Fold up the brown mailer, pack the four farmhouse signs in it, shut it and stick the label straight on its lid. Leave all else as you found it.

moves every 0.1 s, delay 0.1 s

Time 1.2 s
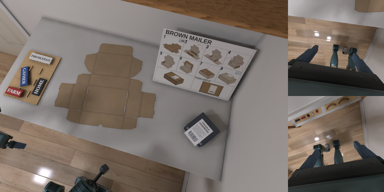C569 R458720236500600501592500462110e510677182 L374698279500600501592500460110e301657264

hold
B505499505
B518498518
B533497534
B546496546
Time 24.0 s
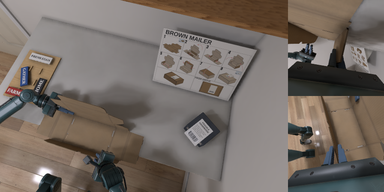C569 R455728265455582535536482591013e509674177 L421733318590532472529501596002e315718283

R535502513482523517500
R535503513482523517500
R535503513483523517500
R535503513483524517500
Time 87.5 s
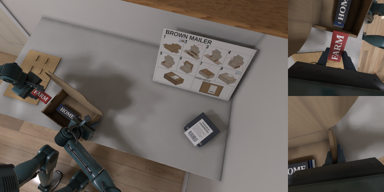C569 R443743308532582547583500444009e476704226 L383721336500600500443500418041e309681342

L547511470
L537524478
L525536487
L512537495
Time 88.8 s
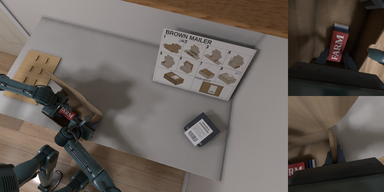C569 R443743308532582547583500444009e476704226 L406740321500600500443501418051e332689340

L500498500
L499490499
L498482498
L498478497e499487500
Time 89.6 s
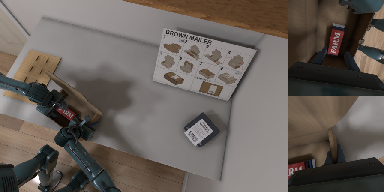C569 R443743308532582547583500444009e476704226 L405730320500600500443501418058e332683339

hold
hold
B501498501
B502494503
B503488506
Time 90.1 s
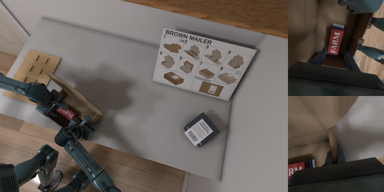C569 R443743308532582547583500444009e476704226 L404729320500600500443501418058e332683339

B504482509
B505478512
B506474514
B506471516
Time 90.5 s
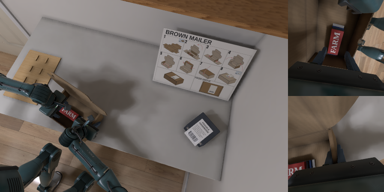C569 R448743308531582548584500446009e483704227 L409730319500600500445500416058e335683336

B507468518
B508466519
B508464519
B508464519
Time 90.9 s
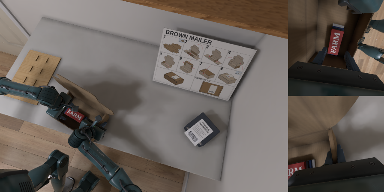C569 R456743308528582549587500451009e495704229 L416730317500600500450500413058e342683330

B508463520
B508464519
B508466519
B508468518
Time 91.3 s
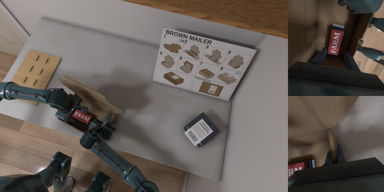C569 R466743308525582551590500456009e510704231 L426730314500600500455500411058e351683323

B507470517
B506473514
B505477512
B504481510
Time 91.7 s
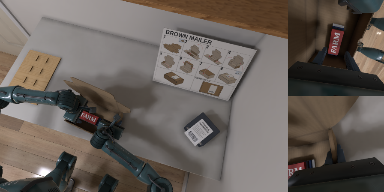C569 R474743309523582552592500460009e522704235 L434730313500600500460500408058e359683319

B503486508
B502491505
hold
hold
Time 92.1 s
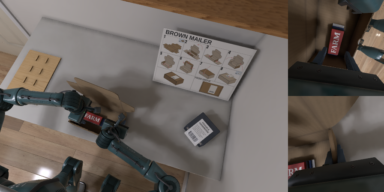C569 R479743310521582553593500463009e528704236 L438730313500600500462500407058e363683316

hold
hold
R500500500500500500531
hold
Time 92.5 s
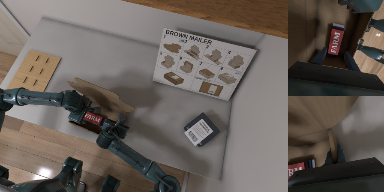C569 R479743310521582553593500463009e528704236 L438730313500600500462500407058e363683316

hold
hold
hold
hold
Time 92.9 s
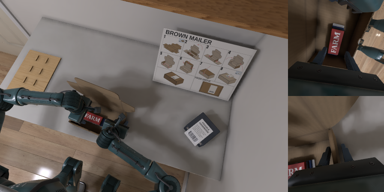C569 R479743309521582552593500463038e528704236 L438730313500600500462500407058e363683316

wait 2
L500499500
R500496500e500496500 L500496500e500496500
R500490500e500490500 L500490500e500490500
R500484500e500484500 L500484500e500484500
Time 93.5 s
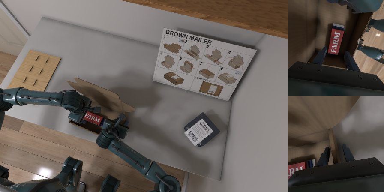C569 R479742310521582552593500463040e528703236 L438728313500600500462500407058e363682316

R500479500e500480500 L500479500e500480500
R500475500e500478500 L500475500e500477500
R500475500e500477500 L500475500e500477500
R500477500e500477500 L500477500e500478500
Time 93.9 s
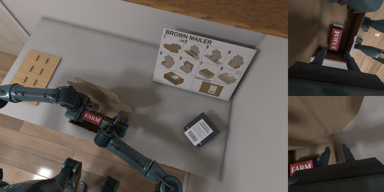C569 R479732309521582553593500463040e528695236 L438718313500600500462501407058e363674316

R500477501e500477500 L500477500e500477500
R500478500e500478500 L500478500e500477500
R500478500e500478500 L500479500e500478500
R500479500e500479500 L500480500e500479500
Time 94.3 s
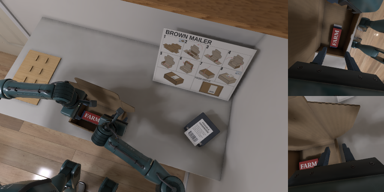C569 R479722309521582553593500463040e528685236 L438708313500600500462500407058e363664316

R500479500e500479500 L500479500e500479500
R500480500e500479500 L500479500e500479500
R500478500e500478500 L500478500e500478500
R500477500e500478500 L500478500e500478500
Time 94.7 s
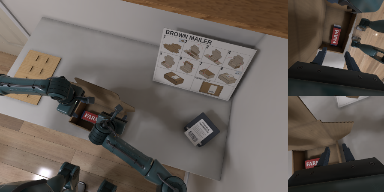C569 R479713310521582553593500463040e528675236 L438699313500600500462500407058e363654316

R500479500e500479500 L500479500e500479500
R500480500e500479500 L500480500e500480500
R500480500e500479500 L500480500e500480500
R500481500e500480500 L500481500e500480500
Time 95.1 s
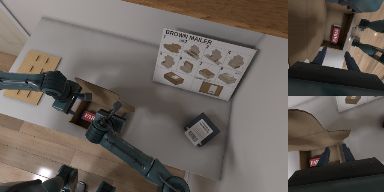C569 R479703310521582553593500463040e528666236 L438690313500600500462500407058e363645316

R500486500e500483499 L500486500e500483500
R500492500e500488499 L500491500e500488500
R500497500
hold
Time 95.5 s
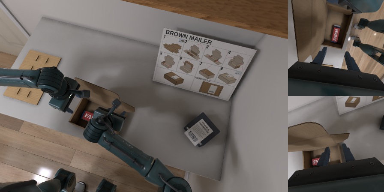C569 R479698309521582553593500463040e528659236 L438684313500600500462500408058e363638316

hold
hold
hold
R503496500499485500500 L490501511497500493482
R506493500499470500500 L479502523494500486500
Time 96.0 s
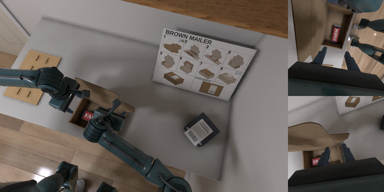C569 R479698309521582553593500463040e528659236 L438684313500600500462500407058e363638316

R506491500499465500500 L474502527492499483500
R506491499498465500500 L476501526492500483500
R507492498498464499500 L476501527492500483500
R508492498499464499500 L476501528493500484500
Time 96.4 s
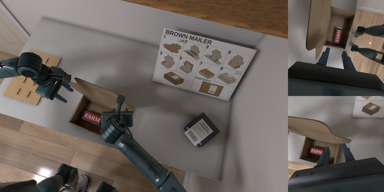C569 R481695309495584554599499510040e535655224 L429685323523597490462499407040e342645315

R507492497499464500500 L481503531494500487500
R507492496499464500500 L488506533495500490500
R508493496498464499500 L494510530497500493500
R510493497498464499500e497496510 L498514524498499496500e504505501
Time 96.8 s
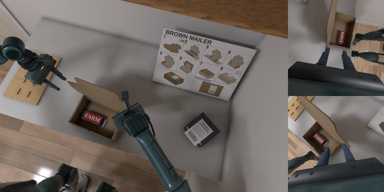C569 R484692308469585542580500560040e537653218 L420686337542589481462498408040e332651312

R515494505499467499500 L504516517
R521497513499472499500 L508518511
R517509519499482500500 L510521504
R507520521 L511521498
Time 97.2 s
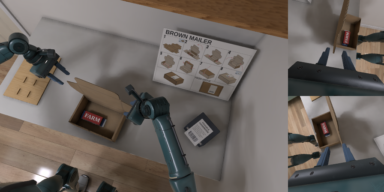C569 R491690310454587520543502590040e534652226 L422693345546587479462498407040e335654312

R495528516 L511520495
R488530510 L510519494
R485531507 L510519495
R485528506e494509507 L510519496
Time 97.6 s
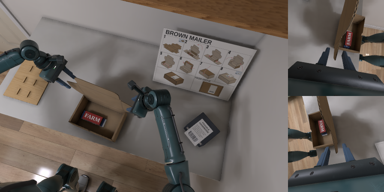C569 R490700317453586517538503593040e530657233 L426702343545587480462498407040e338658313

R490518503 L506512497
hold
L500499500
hold
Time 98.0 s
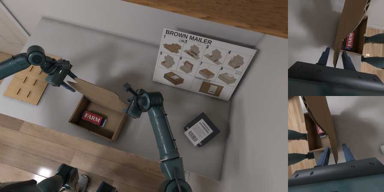C569 R486708318453586517538502593040e528660235 L429708342545587479462498407040e340660313

R500500500500500500460 L500500500500500500460
R498502498
R495503496 L500501499500499499500
R496502497500501500500
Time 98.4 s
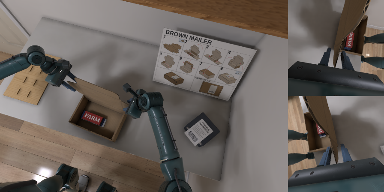C569 R485708318453586517538502593026e529660234 L429708342545587480463498407028e340660313

R499501499500502500500 L500500499500498500500
R500500500500503500500 L500499499500497500500
R500500499500505500500 L500499499500495500500
R499500498500509499500 L500499498500491500500
